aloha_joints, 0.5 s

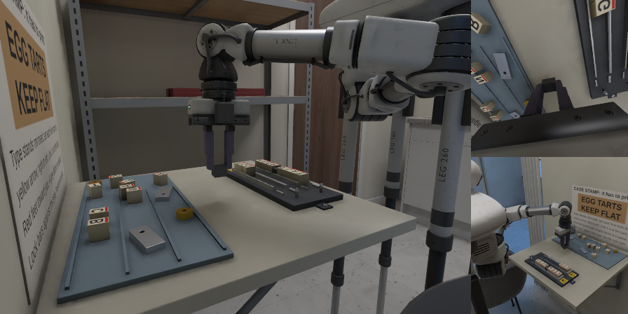R joints -59 99 79 113 82 98 43, 696 29 76, 6 7 -100, -99 14 -5, 25. Torso joints 587. Base. Camera 913 515 194, -45 -87 -20, -88 47 -2
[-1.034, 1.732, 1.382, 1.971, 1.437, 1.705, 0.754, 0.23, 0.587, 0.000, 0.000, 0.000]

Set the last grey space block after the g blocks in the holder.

[-1.043, 1.773, 1.323, 2.287, 1.309, 1.687, 0.312, 0.15, 0.587, 0.000, 0.000, 0.000]
